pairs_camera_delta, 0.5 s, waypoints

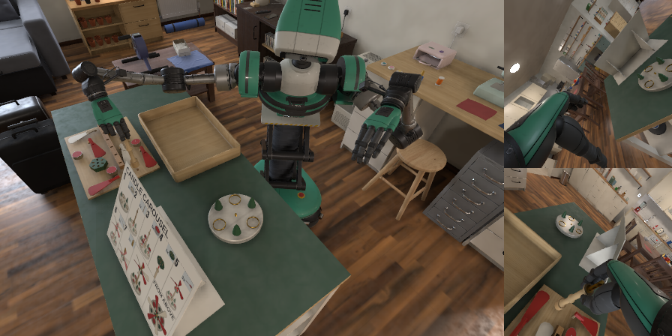R -452 -116 943, -3 67 74, 63 59 -51, 6, tips 14 37 124, 25 59 126, 6 56 125, -10 43 56, -22 42 51. L 318 -41 755, -11 92 39, 69 -21 69, 96, tips 15 12 123, 21 -106 124, 4 -106 125, -13 -107 122, -28 -104 102. Base. Camera 834, 2 -67 -74

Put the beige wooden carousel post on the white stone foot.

R: position x=+164 y=+28 z=-95 rotation rx=+0.4 ry=-19.9 rz=-21.4 grip=-6 thumb thumb_x=+1 thumb_y=+7 thumb_z=-2 index index_x=-2 index_y=-7 index_z=-2 middle middle_x=+0 middle_y=-1 middle_z=-1 ring ring_x=+0 ring_y=+0 ring_z=+1 little little_x=+1 little_y=+0 little_z=+1 | L: position x=+0 y=+0 z=+0 index index_x=+0 index_y=+0 index_z=+0 middle middle_x=+0 middle_y=+0 middle_z=+0 | base forward=+0 left=+0 turn_left=+0.0
